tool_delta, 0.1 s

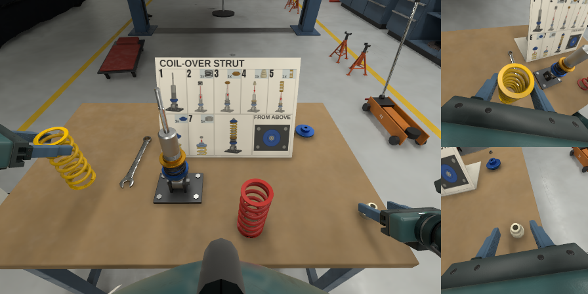R 378 467 262, -5 67 74, 100 1 7, 63. L -355 321 330, 39 65 65, 86 0 -51, 64. Base. Head 0 45. Camera 521, 0 71 71, 100 0 0

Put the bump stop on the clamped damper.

R488501520500500500500 L501500499500500500490 B500500500
